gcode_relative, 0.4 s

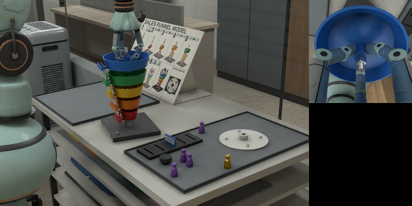R 364 44 1028, -1 0 -100, -16 -99 0, 19, tips 0 -16 146, 16 9 145, -16 9 146. Base. Camera -327 -1188 1389, 51 79 -34, 83 -55 -3

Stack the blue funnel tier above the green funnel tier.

G91 G1 X0.0 Y0.1 Z-5.9 A0.0 B0.0 C0.0 S16.4
M100 (thumb) 0.0 -1.3 1.0
M100 (index) 0.9 0.5 1.5
M100 (middle) -1.3 -0.4 1.4
